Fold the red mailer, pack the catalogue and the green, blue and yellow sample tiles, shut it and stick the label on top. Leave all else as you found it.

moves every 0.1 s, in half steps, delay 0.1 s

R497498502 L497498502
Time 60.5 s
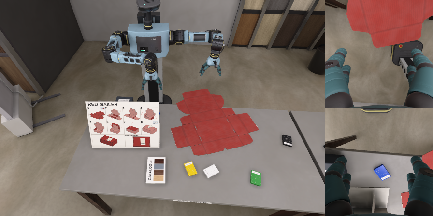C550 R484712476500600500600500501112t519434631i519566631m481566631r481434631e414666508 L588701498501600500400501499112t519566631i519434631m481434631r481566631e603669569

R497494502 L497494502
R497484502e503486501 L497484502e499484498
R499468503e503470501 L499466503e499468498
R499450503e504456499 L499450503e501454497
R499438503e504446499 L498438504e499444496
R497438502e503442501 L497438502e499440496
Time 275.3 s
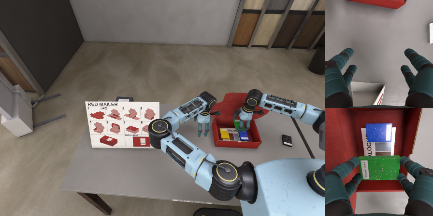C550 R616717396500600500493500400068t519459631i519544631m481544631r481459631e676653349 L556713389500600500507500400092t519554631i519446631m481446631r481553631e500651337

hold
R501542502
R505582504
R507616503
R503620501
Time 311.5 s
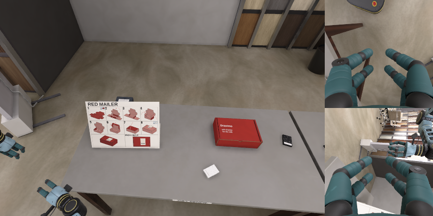C550 R373708305419531549473405516023t519480631i519520631m481520631r481480631e441662212 L313713352500600500404500528022t519519631i519482631m481481631r481519631e236664343

B505566415
B505567413
B505568412
B504568411
B504568412
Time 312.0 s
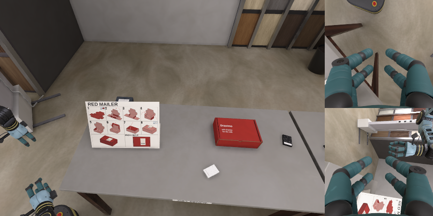C550 R362708308438531572480405523023t519480631i519520631m481520631r481480631e399662198 L319713370500600500417500556022t519519631i519482631m481481631r481519631e244664385

B505567413
B505566414
B504565416
B504563418
B504561421
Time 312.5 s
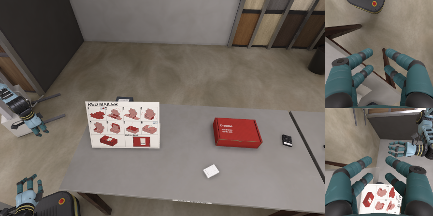C550 R353708313463531587488405529023t519480631i519520631m481520631r481480631e354662197 L331713386500600500438500579022t519519631i519482631m481481631r481519631e264664423

B503558425
B502554430
B502551434
B503547439
B502543445
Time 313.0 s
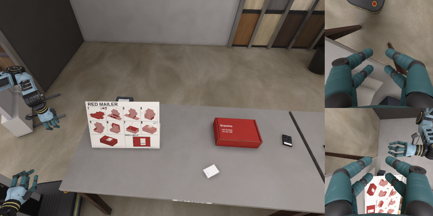C550 R347708319486531594495405531023t519480631i519520631m481520631r481480631e317662207 L345713395500600500461500592022t519519631i519482631m481481631r481519631e290664449

B501538451
B501533457
B501528463
B500523470
B500518477
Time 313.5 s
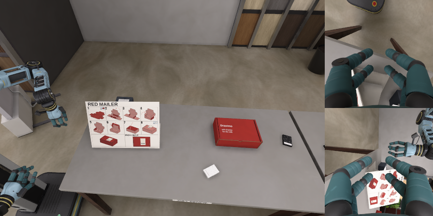C550 R344708324502531595500405531023t519480631i519520631m481520631r481480631e295662219 L354713399500600500476500597022t519519631i519482631m481481631r481519631e310664461

B500512484
B500506491
B500504497
B500507500
B500514501
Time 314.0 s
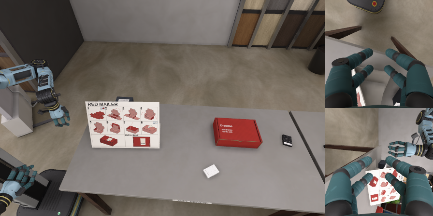C550 R344708325506531595502405531023t519480631i519520631m481520631r481480631e289662223 L357713400500600500480500598022t519519631i519482631m481481631r481519631e317664465

B500522501
B500530500
B501537500
B501543500
B501549500
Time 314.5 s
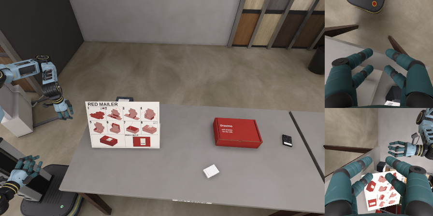C550 R345708339505531595502405531023t519480631i519520631m481520631r481480631e291662236 L358713414500600500480500598022t519519631i519482631m481481631r481519631e318663477

B500554500
B500559500
B500563500
B501566500
B501569501
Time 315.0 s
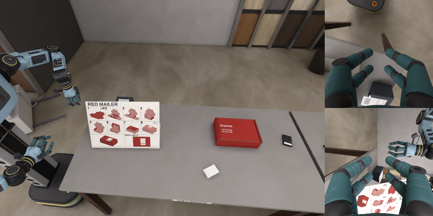C550 R348708369505531595502405531023t519480631i519520631m481520631r481480631e294662264 L361713443500600500480500598022t519519631i519482631m481481631r481519631e321664505

B501570501
B500571500
B500570500
B501570500
B501568501
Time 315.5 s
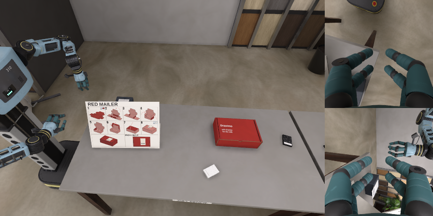C550 R352708405505531595502405531023t519480631i519520631m481520631r481480631e297662300 L365713480500600500479500598022t519519631i519482631m481481631r481519631e324664542

B501565500
B500561500
B501557500
R497498495500500500500 B500552501
B500546500
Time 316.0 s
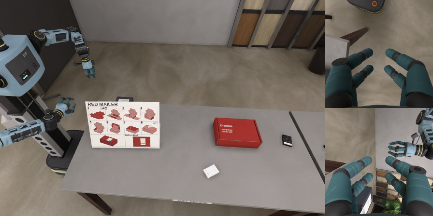C550 R355708438505531595502405531023t519480631i519520631m481520631r481480631e301662333 L368713513500600500479500598022t519519631i519482631m481481631r481519631e328664575

B500539500
R498500497 B501533500
B501526500
B500518500
L498498497 B500510500
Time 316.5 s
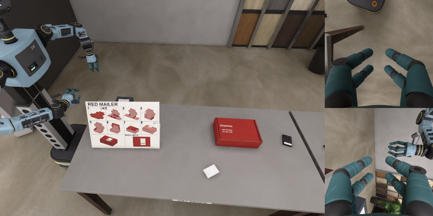C550 R358708456505531595502405531023t519480631i519520631m481520631r481480631e303662353 L370713530500600500479500598022t519519631i519482631m481481631r481519631e330664594

B500505499
B501505495
B502511487
B504518479
B506526471
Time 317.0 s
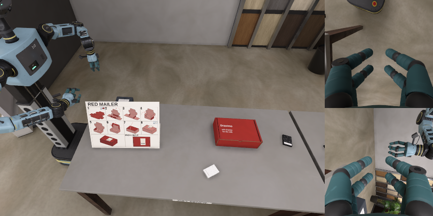C550 R358708457507531595502405531023t519480631i519520631m481520631r481480631e302662357 L372713531500600501482499598022t519519631i519482631m481481631r481519631e332664598

B508532464
B510538457
B512543450
B513549444
B515553438
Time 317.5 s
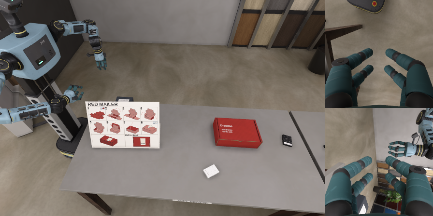C550 R361708464521531593507405530023t519480631i519520631m481520631r481480631e292662371 L386713535500600500497500600022t519519631i519482631m481481631r481519631e354664605

B516557433
B518561429
B518565425
B519567422
B520569420
